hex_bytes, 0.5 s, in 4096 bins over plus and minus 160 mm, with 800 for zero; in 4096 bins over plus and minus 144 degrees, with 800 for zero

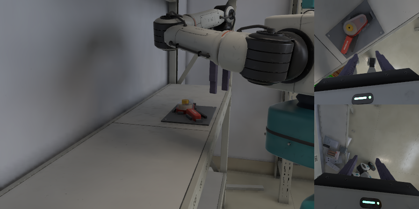R 593 207 1219, 0 100 0, 97 0 -26, 71. L 225 199 1083, -1 100 0, 68 0 73, 70. Base. Camera 303, 0 23 97, 100 0 0

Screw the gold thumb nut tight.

done
